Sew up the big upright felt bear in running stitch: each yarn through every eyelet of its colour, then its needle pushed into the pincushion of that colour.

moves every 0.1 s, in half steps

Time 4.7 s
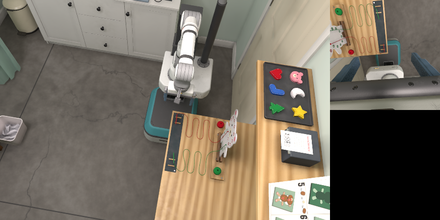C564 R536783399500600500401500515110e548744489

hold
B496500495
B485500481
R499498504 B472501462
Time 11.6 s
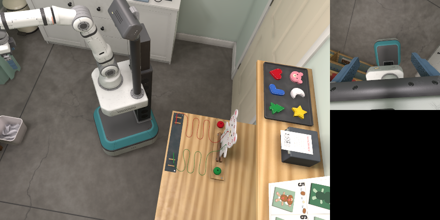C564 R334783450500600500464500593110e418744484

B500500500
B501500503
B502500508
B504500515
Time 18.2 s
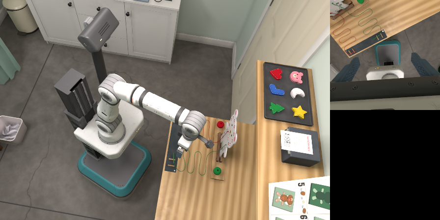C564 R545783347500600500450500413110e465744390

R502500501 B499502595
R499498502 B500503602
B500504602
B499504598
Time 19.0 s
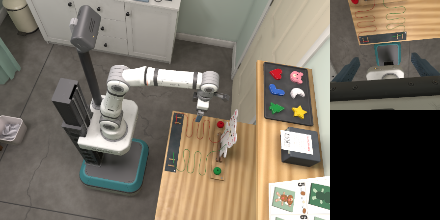C564 R560783391499600500486500401110e470744401

B500509524
R503502502 B507510513
R502502497 B519509506
B531509498
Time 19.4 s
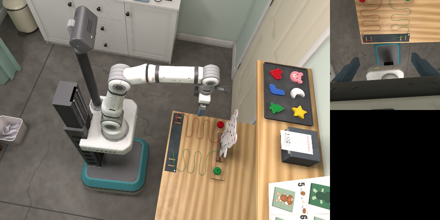C564 R563782398500600500492500400110e473744403

B539507486
B540506482
B536505481
B528505481
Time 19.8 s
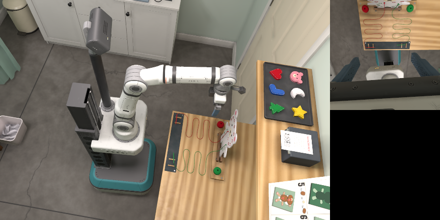C564 R580783398500600500493500400110e489744402

B517505481
hold
hold
hold
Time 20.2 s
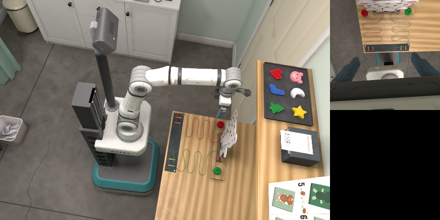C564 R584783395500600500491500400110e493744402

hold
hold
hold
hold
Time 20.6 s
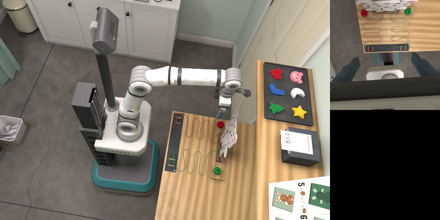C564 R584783395500600500490500400110e493744401

hold
R498510503500496500460 B500500500
R494520508500492500460
R492540516500484500460
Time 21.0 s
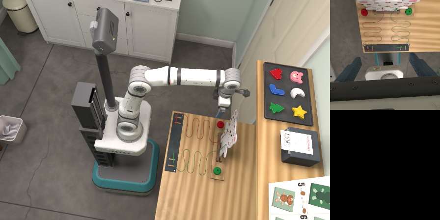C564 R583785395500600500493500400098e492744402

R489558524500478500460
R483582532500470500460
R479598539500462500460
R475610545500456500460
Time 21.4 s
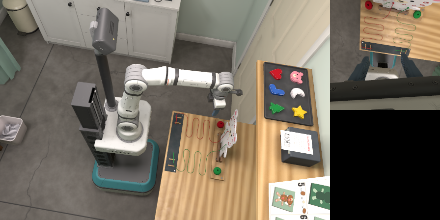C564 R580801402500600500514500401062e487743403

R472616549500454500460
R468616551500454500500
R464614550501454498500
R461612551501454498500
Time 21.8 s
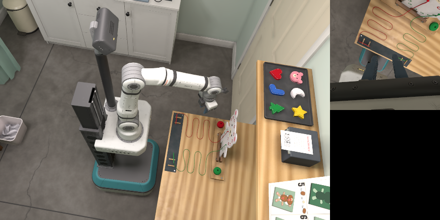C564 R574826412500600500546500411026e484743404

R460612550502454501500
R458612549502456501500
R456614548500456500500
R453612548500456500500
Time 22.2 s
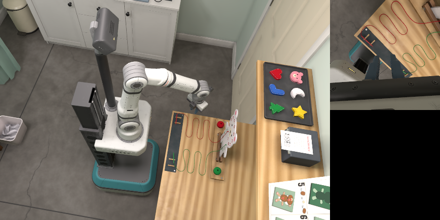C564 R565850423500600500572500431022e487743406

R453612548500456500500
R456612548502456501500
R459612547502456501500
R462608547501458498500
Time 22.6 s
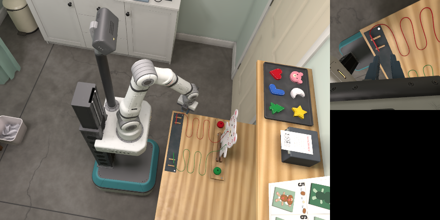C564 R555873433499600500591501458022e497745412

R466602544501460498500
R471586536500466500500
R478570529500472500500
R485546519502480501500
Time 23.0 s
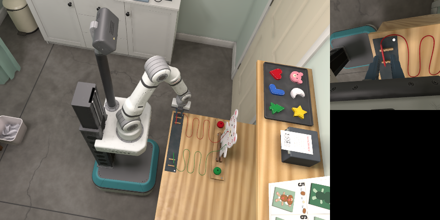C564 R549892440500600499598500482022e511751421

R489528512502488501500
hold
R499504502
hold
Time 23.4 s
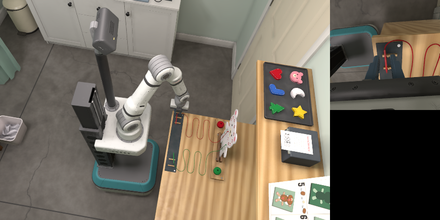C564 R548896442499600500599501487022e514753424

hold
R500510500501500498500
R501522503
R501538503
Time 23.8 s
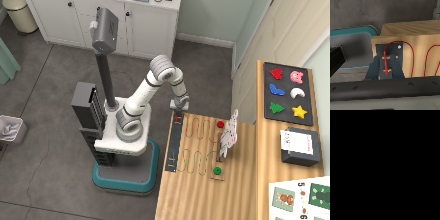C564 R548899442500600500599500487022e516754425

R501546503
R499542502
R500530500
R500514500
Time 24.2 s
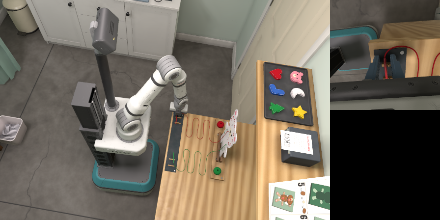C564 R548907442500600500599500487022e523759429

hold
hold
R500500500500500500478
hold
hold
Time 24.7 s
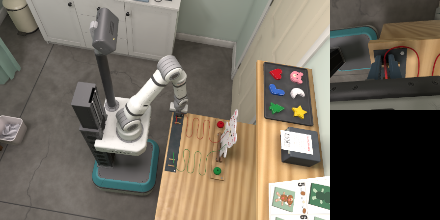C564 R548907443500600500599500487011e524760429

hold
hold
hold
R500492500
R500482500
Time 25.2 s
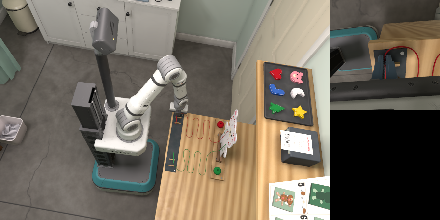C564 R548907443500600500599500487004e523759429

R500466500
R500450500
R500446500
R500458500
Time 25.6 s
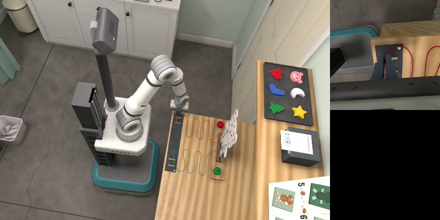C564 R548898443500600500599500487004e515754425

R500476500
R500490500
hold
hold
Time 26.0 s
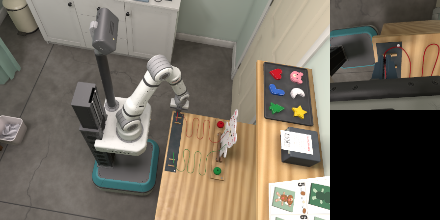C564 R548895443500600500599500487004e512752423

hold
R505494496499494502500
R508488491495488504500
R517476482489474509500
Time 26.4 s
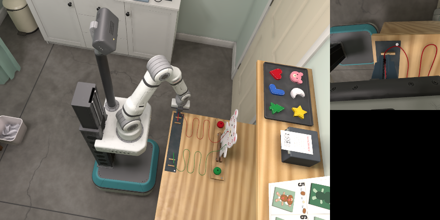C564 R549893441498600498600502493004e512752423

R525464473483462515500
R537450462477448521500
R545438453471436526500
R553424446465430532500
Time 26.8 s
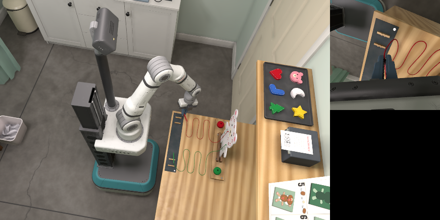C564 R557882433487596477593520531004e513752421

R559414443460426536500
R563406438455428539500
R567402436451432542500
R567398432447440544500
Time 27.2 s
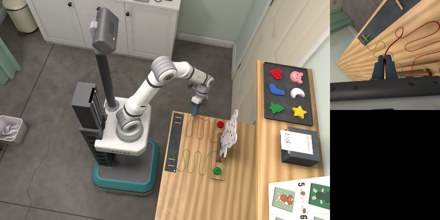C564 R570862420482578440558558558004e517754424

R568396430443446546500
R565396435441458545500
R561400445443468542500
R550412457450480536500
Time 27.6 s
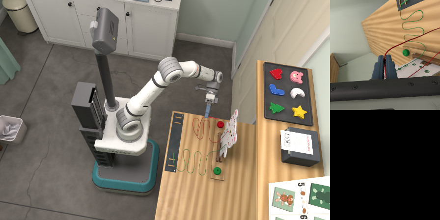C564 R584841407483543411520590539004e525759427

R540428469457486529500
R532456478466492523500
R526484483474494517500
R522520488484496509500
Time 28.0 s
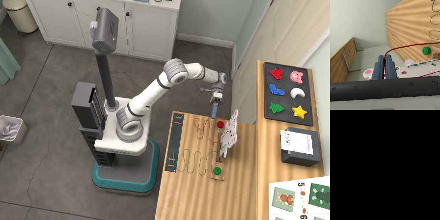C564 R590833403483519403504598519004e531764429

R519548493492498504500
R514562497
R513564499
R508550498
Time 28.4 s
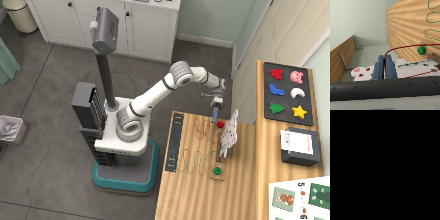C564 R593845402483517403503599517004e539772431

R506532499
R503516499
hold
hold
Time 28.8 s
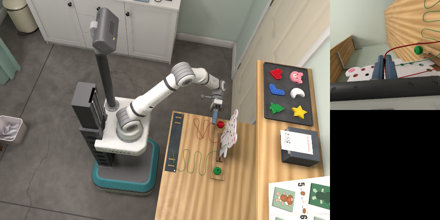C564 R594848402484517403503598517004e541774432

hold
hold
hold
hold
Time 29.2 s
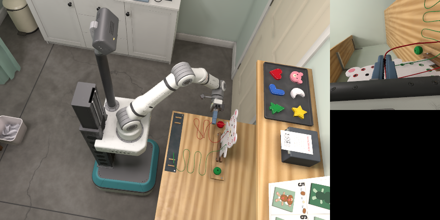C564 R594848402484517403503598517004e541774432

hold
hold
hold
hold
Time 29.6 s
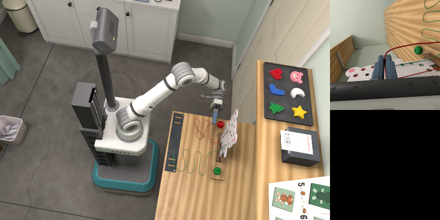C564 R594848402484517403503598517004e541774432

hold
hold
R507498500
R514498500
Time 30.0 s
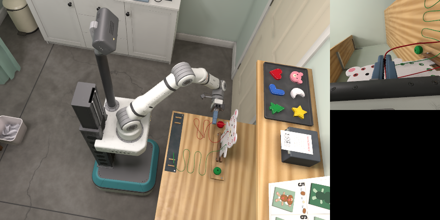C564 R594848402484517403503598517004e541774432

R522498500501500503500
R526498501
R530498498
R532498495
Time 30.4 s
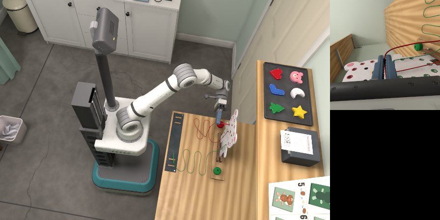C564 R600848402483518403502598518004e544777432

R533500493
R532500492
R532500492
R531500494
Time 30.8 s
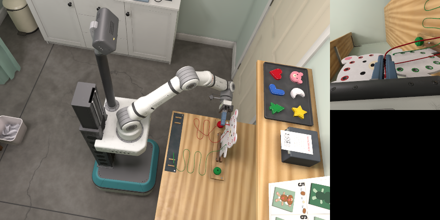C564 R607848401483518403502598518004e548780431

R527500496
R521500497500500500526
R511500498
hold
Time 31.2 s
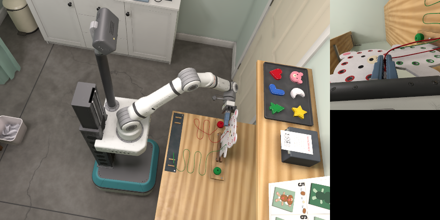C564 R611848400483518403502598518010e550783431

hold
hold
hold
hold
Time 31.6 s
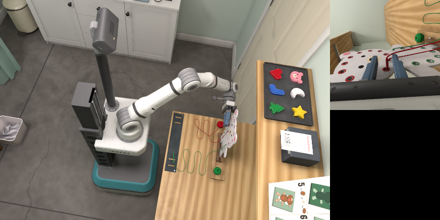C564 R611848400483518403502598518030e550783431

R502498508
R503496521
R507500540501498496500
R508504556500496493500
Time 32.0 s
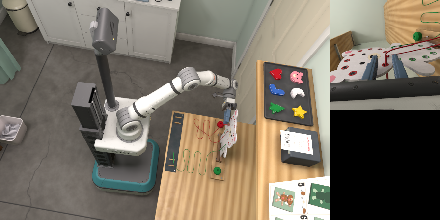C564 R612848406485518403504598518030e550784433

R511510563502492489500
R516514556505490489500
R528508538508490491500
R540500519512490496500
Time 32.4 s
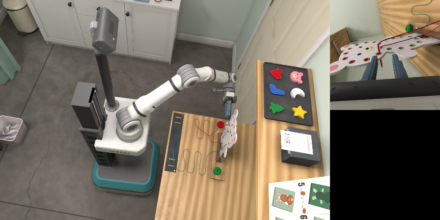C564 R616850416492523403509597522030e550787439

R548496503514490500500
R547492491512492503500
R531492475504498505500
R509492461494506506500
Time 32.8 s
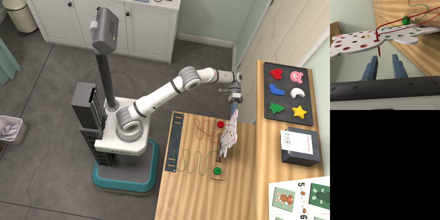C564 R624849413494528404505596528030e551789437

R491492448486512507500
R485494447481514507500
R488498456487510506500
R493502471493504503500
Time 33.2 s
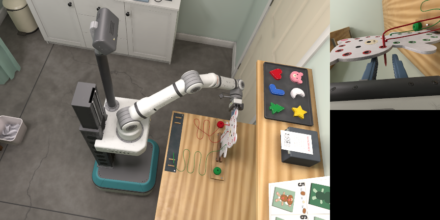C564 R622848403486518403503598518030e555791433

R494500487
hold
hold
R499500494
R499502487498502499497
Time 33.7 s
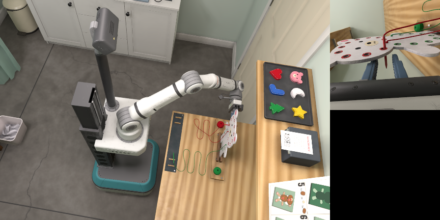C564 R622848402486518403503598517030e555790432

R498504482
R498506484
R499504490
R499502497500500500497
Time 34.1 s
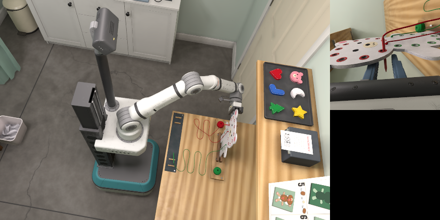C564 R621849399485517403504599517027e555790430

R500500500
R500498500500500500497
hold
R498500499500500500497
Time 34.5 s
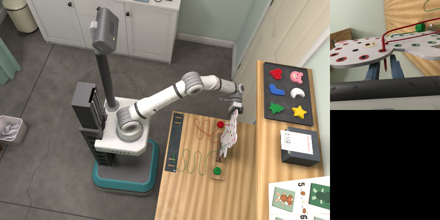C564 R621849399485517403503599517021e555790430

hold
R500500500500500500497
hold
R500500500500500500497
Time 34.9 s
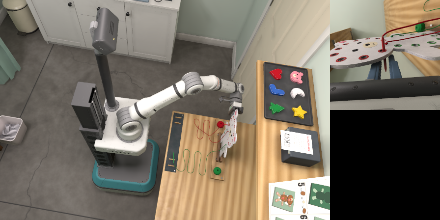C564 R621849399485517403503599517015e555790430

hold
R500498500500500500497
R500500500
R500500500500500500497
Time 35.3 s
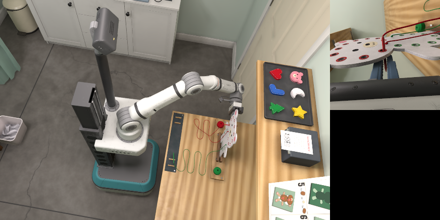C564 R621849399485517403503599516008e555790430

hold
hold
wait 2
R508498498500498500508
R518498495
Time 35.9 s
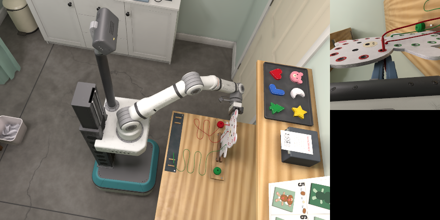C564 R622849399485517403503599517005e555791430

R530498491500496500500
R541496489500494500500
R545494487
R541492489
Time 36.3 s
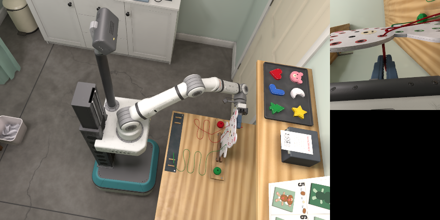C564 R630848397488517402503599517005e558795429

R524482489500502500500
R505474489501504503500
R486476493501504503500
R473488501500502500500
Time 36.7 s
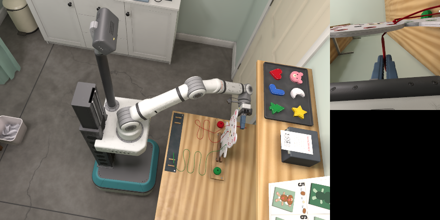C564 R632844394486517403502598517005e559795428

R467496507
R464498507
R462500506500502500500
R464498507
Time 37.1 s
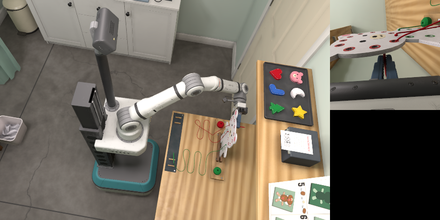C564 R625844396486517402502599517005e555789428

R469498506
R475498505
R486500503
hold
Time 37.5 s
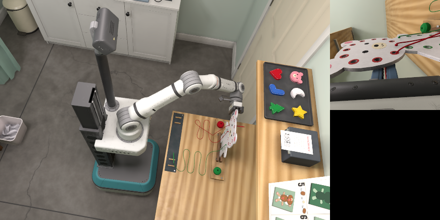C564 R620844397486517403502599517005e553786429

hold
hold
hold
hold
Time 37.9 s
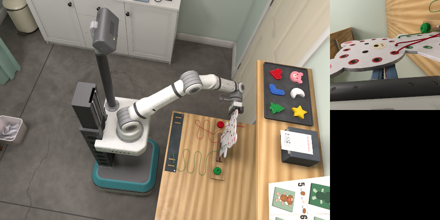C564 R620844397485517403502599517005e553786429

hold
hold
hold
hold
